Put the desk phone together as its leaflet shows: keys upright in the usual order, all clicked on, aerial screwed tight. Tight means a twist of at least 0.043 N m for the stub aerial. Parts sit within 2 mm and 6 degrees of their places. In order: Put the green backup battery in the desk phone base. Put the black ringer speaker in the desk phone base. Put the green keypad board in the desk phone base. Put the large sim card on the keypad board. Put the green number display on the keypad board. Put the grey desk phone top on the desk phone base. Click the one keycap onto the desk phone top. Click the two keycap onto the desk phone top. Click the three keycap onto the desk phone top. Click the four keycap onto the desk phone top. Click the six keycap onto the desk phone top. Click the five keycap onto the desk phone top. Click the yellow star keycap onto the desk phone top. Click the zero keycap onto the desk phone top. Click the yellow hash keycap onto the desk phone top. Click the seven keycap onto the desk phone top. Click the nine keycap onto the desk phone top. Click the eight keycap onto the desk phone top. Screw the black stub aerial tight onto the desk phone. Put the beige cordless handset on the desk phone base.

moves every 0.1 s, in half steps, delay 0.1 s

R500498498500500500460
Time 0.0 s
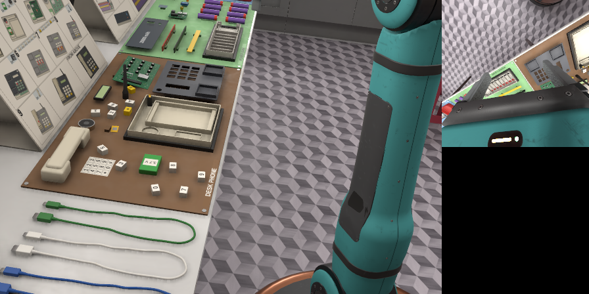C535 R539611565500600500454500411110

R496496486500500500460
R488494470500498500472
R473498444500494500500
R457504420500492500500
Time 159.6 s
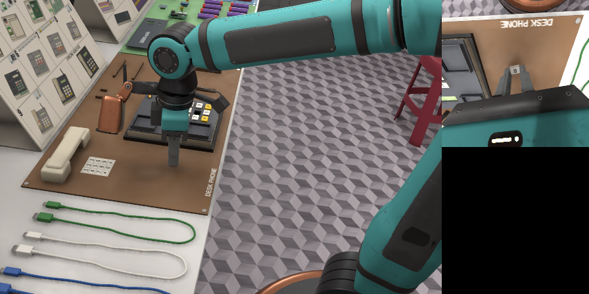C535 R491654459500600500504500400019

R523452600502512500500
R527466614502512498500
R529480620502514498500
R529492622502514498500
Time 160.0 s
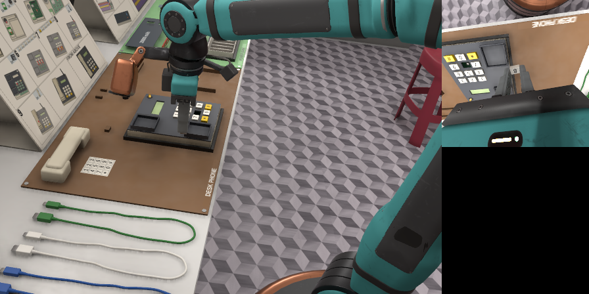C535 R495647476499600499497499400019

R529504618502514498500
R527512610502512498500
R523522584502510500500
R515526554
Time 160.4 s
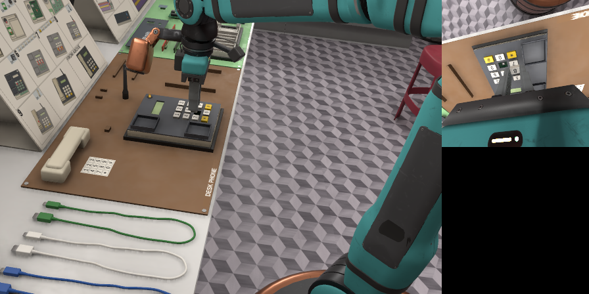C535 R499648498500600499488499401019

R508518526
hold
hold
hold
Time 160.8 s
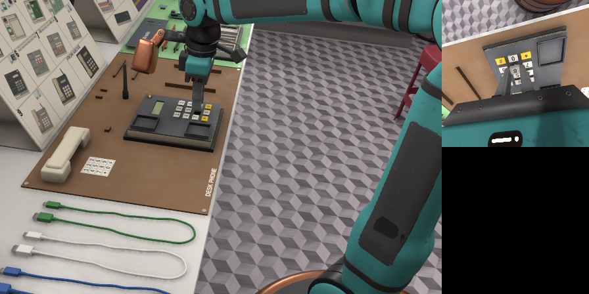C535 R501651503500600500487500401019

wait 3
R500510498
R500520498
R502518498
hold
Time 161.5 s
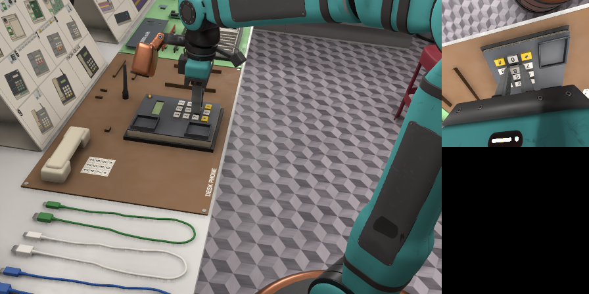C535 R501654503500600500487500401019

R502500498
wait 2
R502498500500500500510
R502498500500500500506
hold
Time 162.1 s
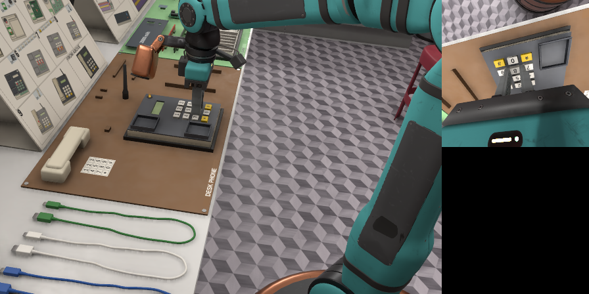C535 R501654503500600500487500401028

R500498498
R500494498
R500490498
R502488498
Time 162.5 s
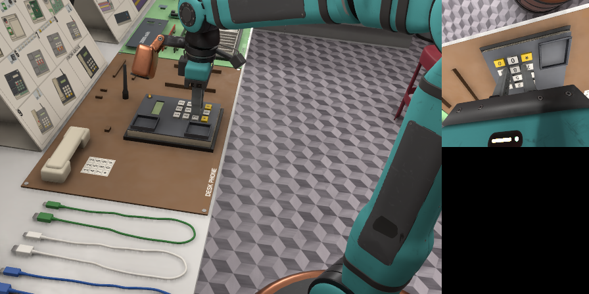C535 R501654503500600500487500401025

hold
hold
hold
R500498500500500500475
hold
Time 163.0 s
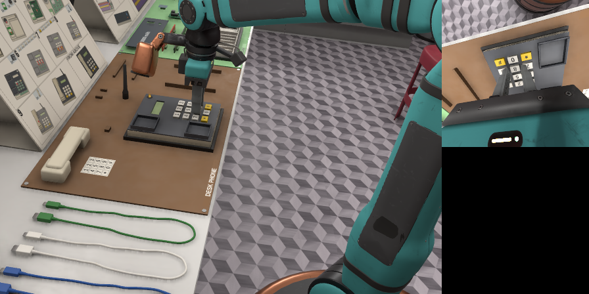C535 R501653503500600500487500401025

hold
R502498498
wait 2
R502500498
R502506498
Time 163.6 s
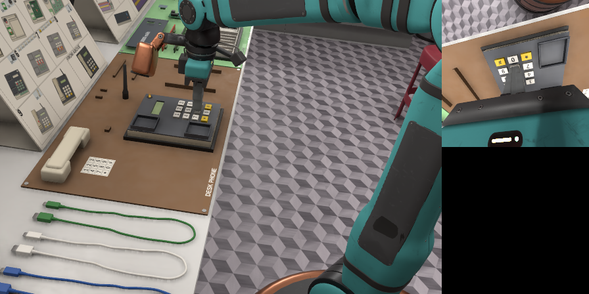C535 R501653503500600500487500401000

R502508498
hold
hold
hold
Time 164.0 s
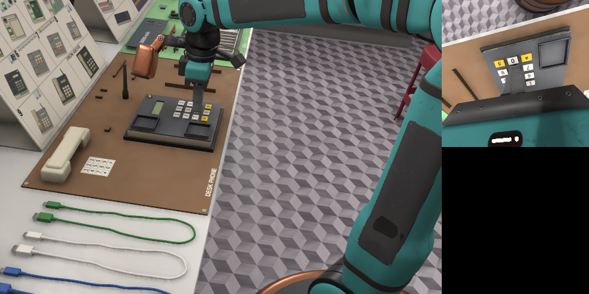C535 R501654503500600500487500401000

R500506500
R500512500
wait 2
R500494500
R496474502500496500500
R480446510500484500500
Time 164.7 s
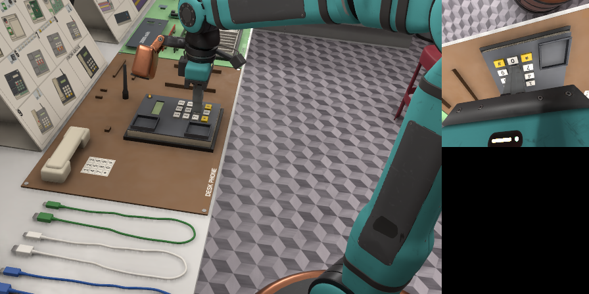C535 R500654503500600500487500401000

R462426518500468500500
R438428531500450500500
R420440539500436500540
R409454545500426500500
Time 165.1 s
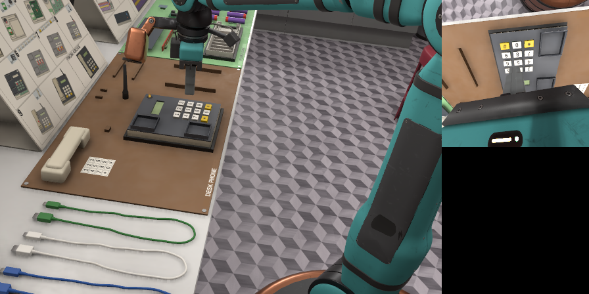C535 R494643506500600500505500400000

R405464547500422500500
R403476549500420500500
R403484549500420500500
R405492547500424500500
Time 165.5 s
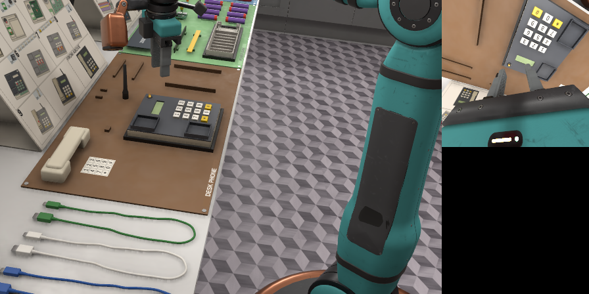C535 R474636516501600500558500418040

R412498543500430502500
R432506533500446502500
R456510522500462502500
R478506510500480500500
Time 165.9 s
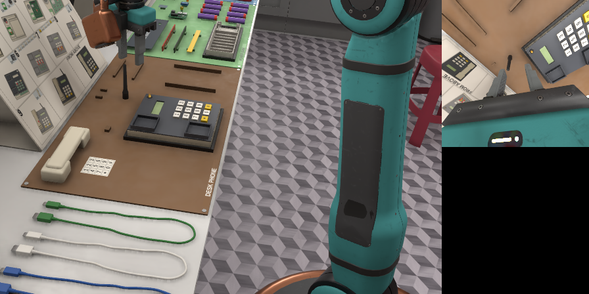C535 R459636524500600500586500449040

R492502502
hold
hold
hold
